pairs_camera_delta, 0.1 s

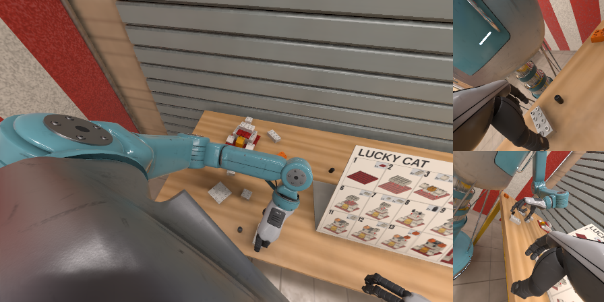R 355 348 372, -10 49 86, -57 -74 36, 60, tips 15 10 125, 21 84 126, 4 85 125. L 106 242 490, 0 62 79, 43 -71 56, 53, tips 15 0 124, 15 -93 125, 6 -44 74. Base. Head 45 52. Camera 587, 0 -61 -79

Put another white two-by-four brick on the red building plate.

R: thumb thumb_x=+0 thumb_y=+0 thumb_z=+0 index index_x=+0 index_y=+0 index_z=+0 middle middle_x=+0 middle_y=+0 middle_z=+0 | L: position x=+0 y=+11 z=+16 rotation rx=+0.0 ry=-0.3 rz=-0.4 grip=-1 thumb thumb_x=+0 thumb_y=+0 thumb_z=+0 index index_x=+0 index_y=+0 index_z=+0 middle middle_x=+0 middle_y=+0 middle_z=+0
